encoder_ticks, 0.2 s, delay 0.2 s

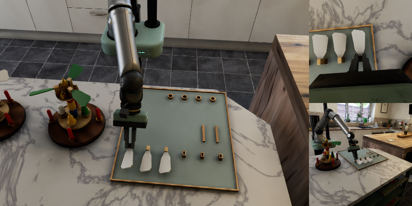R joints -11 49 5 77 -23 27 32, 754 153 913, 49 0 -87, 0 -100 0, 11. Torso joints 520. Base. Camera 1302 287 1699, -69 -6 -72, -9 100 0
1921,2607,2105,2927,1783,2355,2410,11,520,0,0,2048

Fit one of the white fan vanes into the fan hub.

1974,2572,2170,2936,1792,2379,2313,0,520,0,0,2048
